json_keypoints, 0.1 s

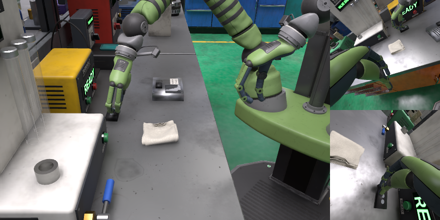R 649 -379 40, 11 -16 -98, 87 50 1, 7, tips 15 32 146, 23 52 144, 6 56 144. L 465 -27 144, 0 0 -100, -84 55 0, 22, tips 15 -22 147, 23 -59 144, 6 -59 144. Camera 1117 272 503, -62 -59 -51, -70 72 2
{"right": {"points": [636.5, -359.7, 157.8, 637.4, -385.5, 39.9, 660.9, -371.9, 40.2], "thumb": [15.3, 32.2, 146.0], "index": [23.2, 52.4, 144.2], "middle": [5.8, 56.3, 143.8]}, "left": {"points": [464.7, -27.4, 264.5, 447.1, -15.7, 144.5, 482.0, -38.6, 144.4], "thumb": [14.7, -22.4, 146.5], "index": [23.2, -58.9, 143.6], "middle": [6.1, -59.3, 143.7]}}

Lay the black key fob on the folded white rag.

{"right": {"points": [636.6, -359.6, 157.8, 640.6, -383.6, 39.9, 657.9, -373.6, 40.1], "thumb": [15.3, 37.2, 146.0], "index": [23.2, 46.4, 144.2], "middle": [5.8, 51.3, 143.8]}, "left": {"points": [464.8, -27.4, 264.5, 447.2, -15.8, 144.5, 482.0, -38.7, 144.4], "thumb": [14.8, -22.2, 146.8], "index": [23.2, -59.0, 143.6], "middle": [6.1, -59.7, 144.1]}}
